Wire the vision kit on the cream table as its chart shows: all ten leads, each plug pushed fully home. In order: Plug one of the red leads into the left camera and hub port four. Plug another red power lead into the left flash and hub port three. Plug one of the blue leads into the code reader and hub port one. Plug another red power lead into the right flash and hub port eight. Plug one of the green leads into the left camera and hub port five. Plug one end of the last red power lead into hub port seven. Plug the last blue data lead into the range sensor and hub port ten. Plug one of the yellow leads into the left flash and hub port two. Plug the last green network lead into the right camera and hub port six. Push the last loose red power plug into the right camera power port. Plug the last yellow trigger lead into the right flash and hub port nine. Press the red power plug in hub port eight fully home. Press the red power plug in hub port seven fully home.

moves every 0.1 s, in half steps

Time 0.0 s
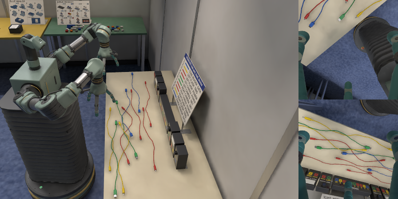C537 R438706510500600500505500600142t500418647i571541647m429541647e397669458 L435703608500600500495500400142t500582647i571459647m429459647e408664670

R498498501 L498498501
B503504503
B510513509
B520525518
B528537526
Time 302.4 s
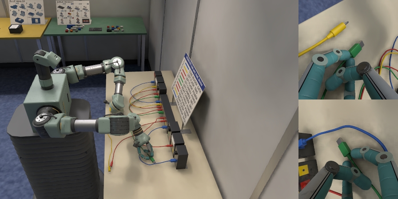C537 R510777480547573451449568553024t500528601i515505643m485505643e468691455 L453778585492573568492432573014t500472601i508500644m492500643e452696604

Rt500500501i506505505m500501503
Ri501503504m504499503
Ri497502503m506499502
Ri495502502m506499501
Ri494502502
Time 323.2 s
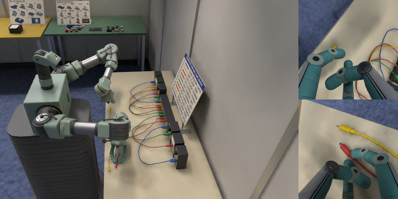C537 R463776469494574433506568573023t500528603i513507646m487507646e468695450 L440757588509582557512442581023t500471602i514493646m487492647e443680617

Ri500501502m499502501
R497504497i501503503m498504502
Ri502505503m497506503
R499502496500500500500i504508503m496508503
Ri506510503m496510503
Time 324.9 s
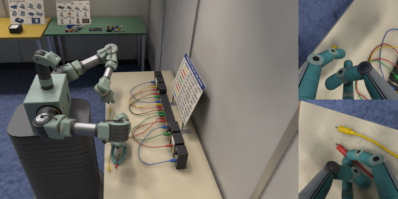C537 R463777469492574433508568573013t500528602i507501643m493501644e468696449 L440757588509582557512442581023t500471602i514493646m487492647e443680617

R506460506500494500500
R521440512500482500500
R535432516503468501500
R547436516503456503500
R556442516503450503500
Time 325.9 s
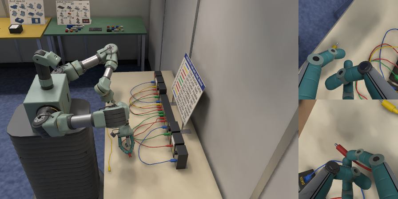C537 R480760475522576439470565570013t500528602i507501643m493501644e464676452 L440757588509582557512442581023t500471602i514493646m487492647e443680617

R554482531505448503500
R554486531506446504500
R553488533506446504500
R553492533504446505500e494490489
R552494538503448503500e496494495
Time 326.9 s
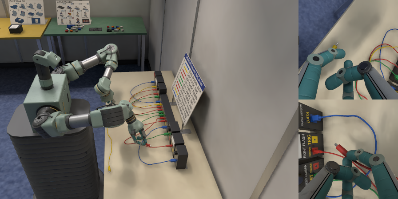C537 R502758491551581471427559535013t500528602i507501644m493501644e463673449 L440757588509582557512442581023t500471602i514493646m487492647e443680617

R544510551505446503500
R544514551503446503500
R546516552505448503500
R553518552505448503500
R559524552506450504500
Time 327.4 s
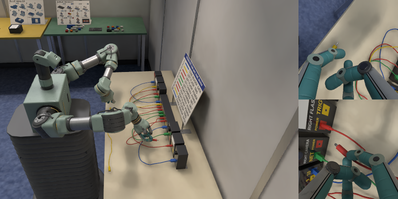C537 R512761501556583493418556508013t500528602i507501644m493501644e464679446 L440757588509582557512442581023t500471602i514493646m487492647e443680617

R565528544503458503500e514546504
R565530534503468501500e515544514
R560526523e512536519
R549522514
R532514507
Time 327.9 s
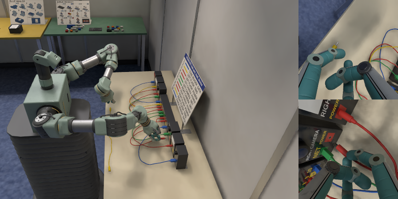C537 R523767508554584505417555492013t500528602i507501644m493501644e466686448 L440757588509582557512442581023t500471602i514493646m487492647e443680617

hold
hold
hold
hold
hold
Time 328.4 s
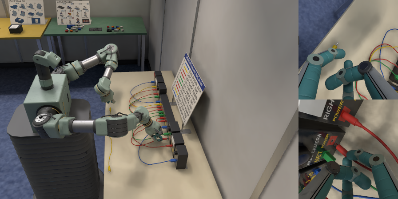C537 R527768509555584506417555492013t500528602i507501644m493501644e467687449 L440757588509582557512442581023t500471602i514493646m487492647e443680617

R499498498
R503498497
R508496498
R510496499
R510494499501498502500
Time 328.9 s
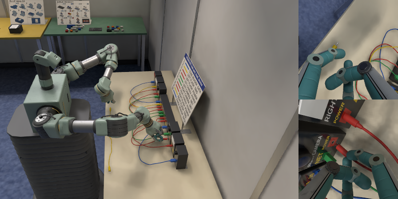C537 R528768509555584506417555492013t500528602i507501644m493501644e467688449 L440757588509582557512442581023t500471602i514493646m487492647e443680617

R508494499
R510494499
R511494501
R513494502
R515494501
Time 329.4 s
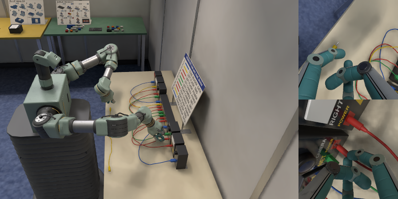C537 R530768509554584506416554491013t500528602i507503644m493503644e467688449 L440757588509582557512442581023t500472602i514493646m487492647e443680617

hold
hold
hold
hold
R510494499
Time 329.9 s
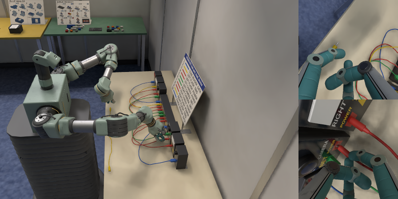C537 R531768509553584506416554491015t500528602i507505644m493506645e467688450 L440757588509582557512442581023t500471602i514493646m487492647e443680617

R515492500
R519490500t500500501
R521490500
hold
Rt500500499i488491492m510491493
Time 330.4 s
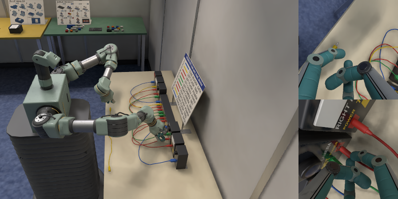C537 R532767509553585506416553491018t500528603i508508645m493509645e467689450 L440757588509582557512442581023t500471602i514493646m487492647e443680617

Rt500500498i488489492
hold
hold
hold
R513492502
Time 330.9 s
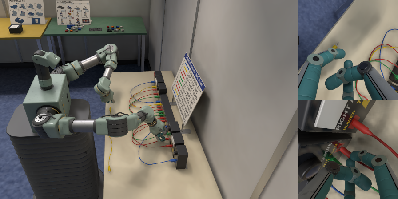C537 R532767509553585506416553491019t500528601i508509645m493509645e467689451 L440757588509582557512442581023t500471602i514493646m487492647e443680617

R513490502
R518488503
R522488503
R527488504
R527490504
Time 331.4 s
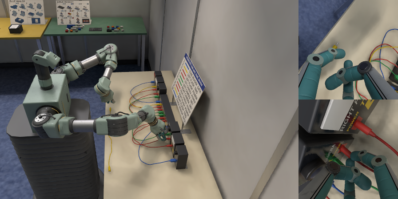C537 R533766509552585506415553491019t500528601i508509646m492509646e467689451 L440757588509582557512442581023t500471602i514493646m487492647e443680617

hold
hold
hold
hold
hold
R508500499
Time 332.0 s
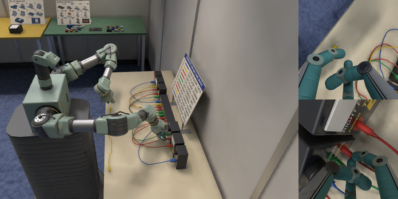C537 R534766509552585506415552491022t500528601i508512646m492512646e468689452 L440757588509582557512442581023t500471602i514493646m487492647e443680617

R497504499
R489508497
R484508497
R489506497
R493502498
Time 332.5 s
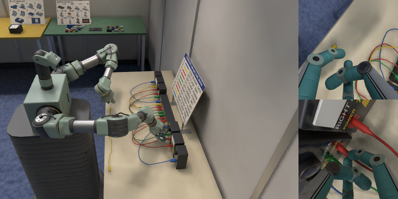C537 R532768509553584506416554491014t500528601i508502644m492503644e467689450 L440757588509582557512442581023t500472602i514493646m487492647e443680617

hold
Ri488497493m511498494
hold
Rt500500501
Ri509505499m491505499
hold
Rt500500501i509505499
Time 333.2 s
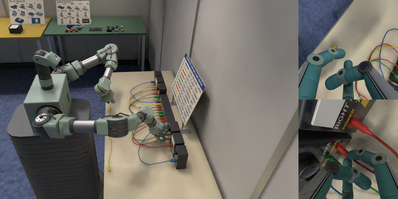C537 R532768509554584506416554491019t500528602i511504643m489505643e467689450 L440757588509582557512442581023t500471602i514493646m487492647e443680617

Ri506504502m494504502
Rt500500499i500502503m500502503
Ri498501503m502501503
Ri497500502
hold
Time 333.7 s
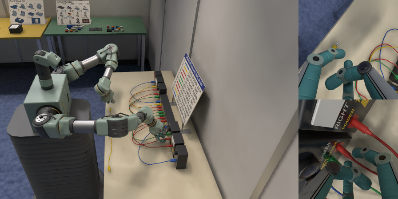C537 R532768509554584506416554491026t500528601i515508646m485508646e467689450 L440757588509582557512442581023t500471602i514493646m487492647e443680617

hold
Rt500500501m501500500
hold
Rt500500501
Rt500500501
hold
R496494499
R489480497 L499500498
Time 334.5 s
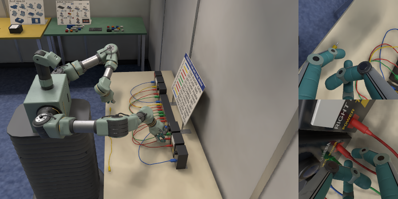C537 R532768509554584506416554491024t500529602i514508646m486508646e467689450 L440757588509582557512442581023t500471602i514493646m487492647e443680617

R475462495 L499500496500498500500
R459442490499504498500 L498504492500496500500
R441432486499512496500e482440483 L497504490500494500500
R424438474498524494500e480434490 L498506488500492500500
R411452466498536492500 L499504490
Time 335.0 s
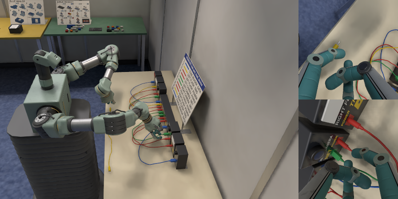C537 R524758507556583503417556495024t500529603i514508646m486508646e464680447 L440758587507582557510442581023t500472602i514493646m487492647e444681616

R407468459497544490500 L499504492500494500500
R407478459496548489500 L498504494
R409482458496550489500 L498504494500494500500
R409484458496550489500 L498504492
R411484457496550489500 L499504492500494500500
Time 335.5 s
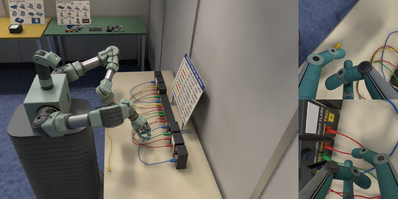C537 R508754499559579486422561516024t500528603i514508646m486508646e462671448 L440759585505582558507442581023t500471602i514493646m487492647e445683614

R411486457496550489500 L499504490498494501500
R411488457497550490500 L499504492
R411492457498550492500 L497506490500494500500
R413496457499552496500e500490532 L498506492499494498500
R414502456501552497500 L499506490499494498500
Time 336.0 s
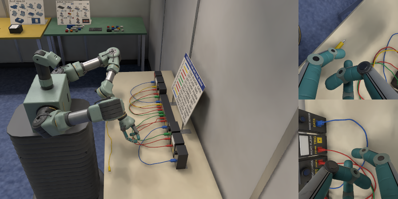C537 R491752491556575465436566540024t500529602i514508646m486508646e461667454 L440761584502582557504443582023t500471602i514493646m487492647e446685613

R416506456503552501500 L499504490499494498500
R416512456506550504500 L499504490500494500500
R419514457506550506500 L499504490500492500500
R421516456508550506500 L499506490500492500500
R423516456508550506500 L499506490500492500500
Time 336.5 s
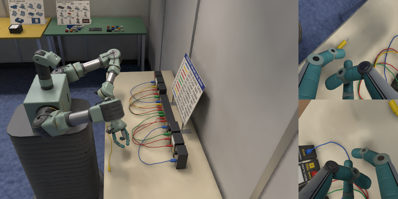C537 R473754481539577450455563563024t500529602i514508646m486508646e462669454 L440762582500582557500443582023t500471602i514493646m487492647e447687612

R421516456508550506500 L499506490500494500500
R420518454508550506500 L499506490500494500500
R421522458506546506500 L498506488500494500500
R427532463506538504500 L498508486500492500500
R438538472504528505500 L497510484500490500500
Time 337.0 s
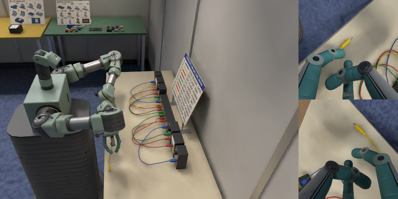C537 R457759472519581445475558577024t500529603i514508646m486508646e464678446 L440764580497582557496443582023t500471602i514493646m487492647e449689610

R452542482503518503500 L500510485500488500500
R465540490 L500508487500490500500
R478528497500504500500 L499506492
hold
hold
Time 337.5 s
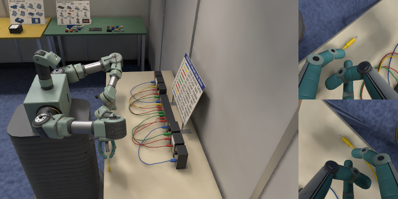C537 R451766470513582444481557580024t500528603i514508646m486508646e466686445 L441766577494582557491443581023t500471602i514493646m487492647e450692608

hold
hold
hold
R501512491489502497500 L498510507513500500500
R503526484477502495500 L496526514524500503500
R505540477473502494500 L495540518526500502500
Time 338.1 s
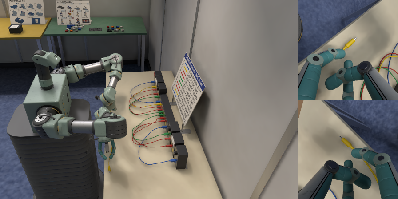C537 R451767469514579441482561577024t500529603i514508646m486508646e466687447 L440767578494579561492439579023t500471602i514493646m487492647e451693606

R505546477480502496500 L495546523520500502500
R503540478489502497500 L494540521511500501500
R502532480 L493532519
R500522481 L495522518
R501516483 L495516518
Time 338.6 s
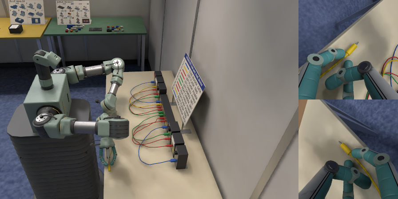C537 R452775464514573433484568571024t500529602i514508646m486508646e468693451 L440775582493573568492432573023t500471602i514493646m487492647e453698603

R500512485 L497512516
R501508489 L497508511
Ri500501501m500501501
Ri500502502m499502502 Li500497501m498497501
R499502498i501505503m498504504 Li501495502m497495502
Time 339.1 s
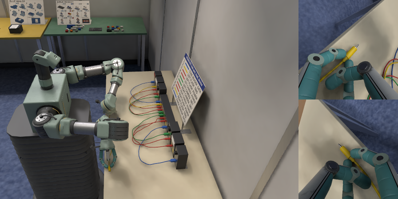C537 R452777462515573433484568571021t500529603i512506646m488506645e468694449 L439777584493573568492432573021t500471602i513494646m488494646e452699605

Ri502507504m497506504 L498502501i501493503m496493503
Ri503509504m496509504 Li502492504m495491504
Rt500500499i504511504m495511504 Lt500500499i503491504m495490504
Li504489504m495489504
hold
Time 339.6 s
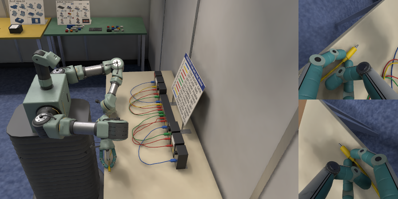C537 R452776462515573433484568571021t500529602i512506647m488506647e468694449 L439776584493573568492432573022t500471601i511493647m487493647e452699605

Li483510489m517509491
Lm517509490
Lt500500501
Li489502494m511502495
Lm510499496
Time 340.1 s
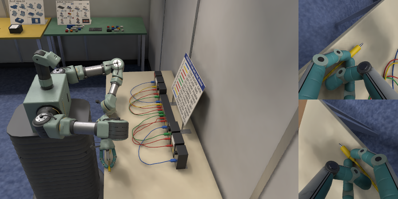C537 R452776462514573433484569571021t500529602i512507647m488506647e468694449 L439777584493573568492432573013t500471602i507500643m492500643e452699605

Li488500494
hold
hold
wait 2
Ri484491490m516491490
Rm517491489
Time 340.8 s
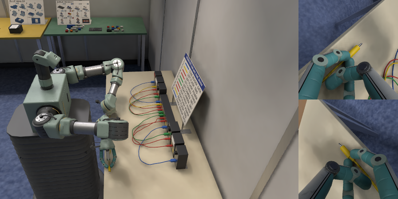C537 R452777463515573433484568571016t500529602i509505646m491505646e468694449 L439777584493573568492432573013t500471602i507499644m492499644e452699605

Rt500500501m516491490
Ri489497494m511497494
Rm511500495
hold
hold
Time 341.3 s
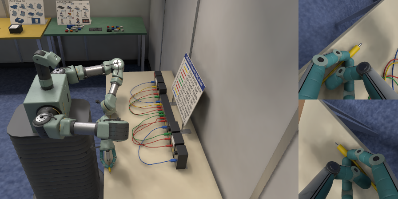C537 R452777462514573433484568571014t500528603i508501644m492501644e468695449 L440777584493573568492432573013t500472602i507499644m492498644e452699605

hold
hold
R501480504 L502482499
R508462504 L508464498
R520440504500496500500 L522440491500504500500
R534428500500490500500 L534426483498510501500
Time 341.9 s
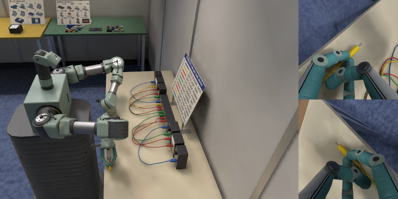C537 R453774463514573433484568571013t500529603i508501644m493502644e467691449 L440774584493573568492432573013t500471602i507499644m492498644e452696605

R553422494503480501500 L551420475498520501500
R568422484503474501500 L564420469499526503500
R574428480503472503500 L569426467499530503500
R571434479501474502500 L565434468499528503500
R562444482501476502500 L557446473498526501500
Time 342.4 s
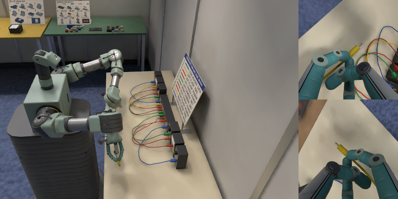C537 R465760461522575437473567570013t500528603i508501644m493502644e461674441 L452760579501574567504433574013t500472602i507499644m492498644e450680600

R550454486500480500500 L546456479498522501500
R530470490500486500500 L529470486
R515482495
R504492499
hold
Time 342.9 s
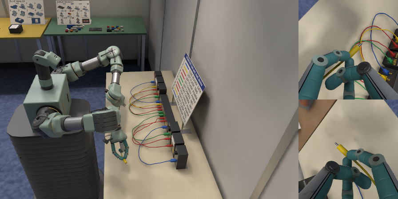C537 R473753458528575440465566567013t500529603i508501644m493502644e457668436 L459753575508575566513434574013t500471602i507499644m492498644e449674597

hold
hold
hold
L498498501
R497498503
hold
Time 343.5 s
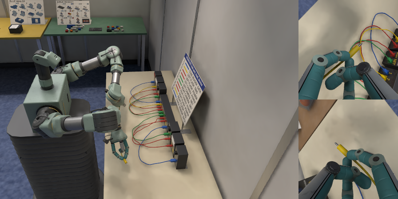C537 R473753458529575440465566566013t500529603i508501644m493502644e457668437 L460753575509575566512434574013t500471602i507499644m492498644e449674597

hold
hold
hold
R515498500501490502500e497494497 L517498493498510501500
R535498497501480502500 L534498483496522501500
R557498494503468503500 L560500472496534501500
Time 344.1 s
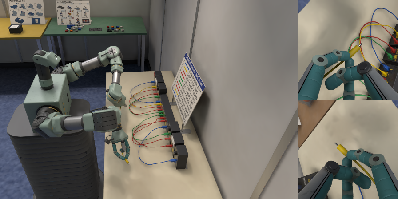C537 R476753458531575442461566564013t500529603i508501644m493502644e457668436 L463753574512576564517435574013t500471602i507499644m492498644e449674597

R571500492503460503500 L574500463497542503500
R581502491504456505500 L586502460495548504500
R585502491503454503500 L589502457495550504500
R584502498503452503500 L589502457494552502500
R580502508503452503500 L587504457494552502500
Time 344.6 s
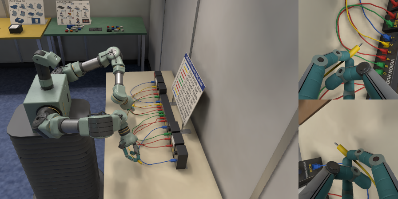C537 R493754457544578455442563552013t500529603i508501644m493502644e453668428 L480754565529578555542437566013t500471602i506499644m492498644e450673593

R574504520503452503500 L582506455494552502500
R569508532504450505500 L578508454494552502500
R563512545504450505500e507520496 L573512451494552502500
R558514555504450505500 L569514453495552504500
R554514563503450503500 L568516451495552504500
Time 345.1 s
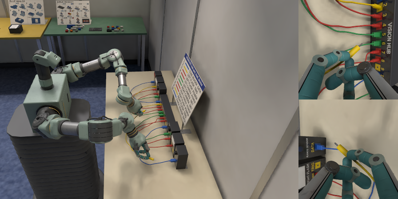C537 R507757465553580474425559530013t500529603i508501644m493502644e453671425 L496757555544580540564441549013t500471602i506499644m492498644e451676591

R551516566505450503500 L566516451494552502500
R551516568505450503500 L564518452494552500500
R551518566505450503500e518552498 L562520453495552497500
R547522561504450499500 L561526453496552495500
R545526555503452497500 L558532458499550490500
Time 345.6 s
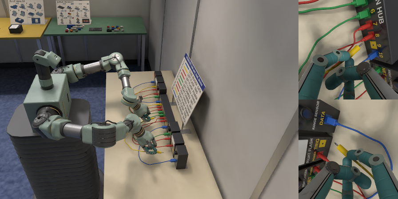C537 R517761478557582495418557505013t500529603i508501644m493502644e456678426 L509761545555581520577442526013t500471602i506499644m492498644e453683592

R548530543503460497500 L557536469500540487500
R552530536503468497500 L556536480500530485500
R550528524 L554530491499518490500e508542493
R543522516501490497500 L546524498
R528512508 L530512503
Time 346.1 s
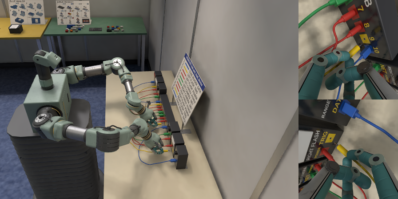C537 R527768484558581506419558492013t500529603i508501644m493502644e459686427 L521768541562578510577437513013t500471602i506499644m492498644e455691592

hold
hold
hold
hold
hold
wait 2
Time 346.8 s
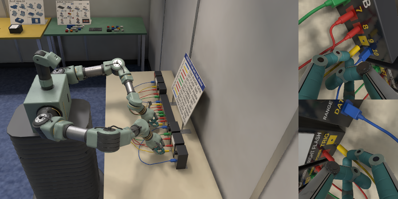C537 R528768484559581506420559492013t500529603i508501644m493502644e460687428 L522769541563577510576437513013t500471602i506499644m492498644e455692592

L497498503
hold
R499496503
hold
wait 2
R501498502 L501498502
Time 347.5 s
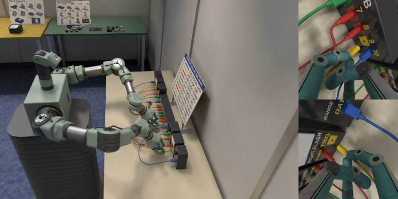C537 R528768484559581506420559492013t500529603i508501644m493502644e460687428 L522769541563577510576437513013t500471602i506499644m492498644e455692592

R504498501 L503500501
R507498502 L505500503
R509498501 L507500502
R507498502 L508498504
R507496502 L508496504500502500500
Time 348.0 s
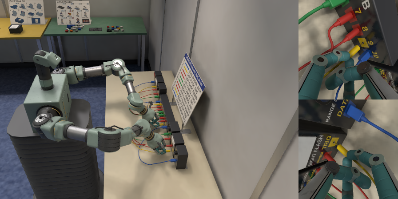C537 R530768484559581506420559492013t500529603i508501644m493502644e460688429 L523769541562577510576437513013t500471602i506499644m492498644e455693591

R505494503501500502500 L506492504501506508500
R505492503499500504500 L506488506499510517500
R505492503 L507486508
R508492504 L508488506
R509494503 L510492505499502504500
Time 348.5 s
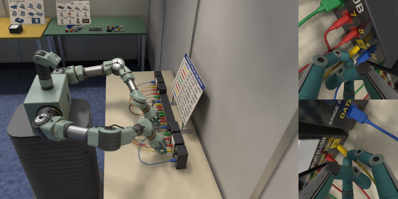C537 R532767485557582506418557492013t500529603i508502644m493502644e461688430 L525768542557582507582443509013t500471602i506498644m492498644e455692592

R511494503 L512494505
hold
R509496501 L508496504
hold
L505498503
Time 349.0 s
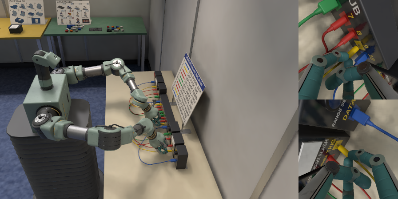C537 R533767485557582506418557492014t500529603i508503645m493504644e461688431 L526767542556583507582444509014t500471602i506496644m492496644e455693592

hold
hold
hold
R507494502 L506496504
R511492503 L512494505
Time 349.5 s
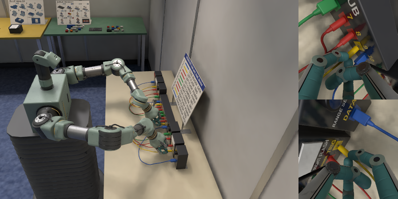C537 R533767485556582506418557492014t500529603i508504645m493504644e461688431 L527767542556583507582444509014t500471602i506496644m492496644e455693592

R518492505 L518494505
R522492503 L523494505t500501499
R527492504e508500518 L527494506
R528492503 L528494508t500501500i489508492m510506494
Ri489492493m510492494 L526496508t500500501i489510492m511508493
